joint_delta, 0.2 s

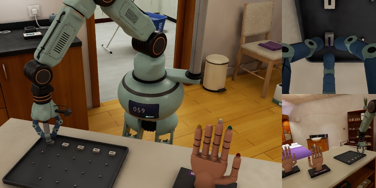R joints 30 36 97 6 41 -5, 443 -264 39, 0 0 -100, 87 -50 0, 19, tips 0 -18 147, 15 9 146, -15 9 147. Torso joints 285. Base. Camera 1192 267 684, -85 -21 -48, -25 97 1

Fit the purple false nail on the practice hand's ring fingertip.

R500499500500500500498t500502500i498499500m502498500 B500500500
